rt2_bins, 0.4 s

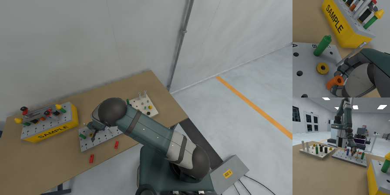R 301 571 66, -3 3 -100, 46 89 2, 16, tips 15 31 124, 24 62 125, 6 61 125. Base. Head 0 54. Camera 13 173 898, 59 0 -81, 0 -100 0

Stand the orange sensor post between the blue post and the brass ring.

0 128 128 120 128 128 128 251 128 128 128 128 128 128 128 128 128 128 128 128 128 128
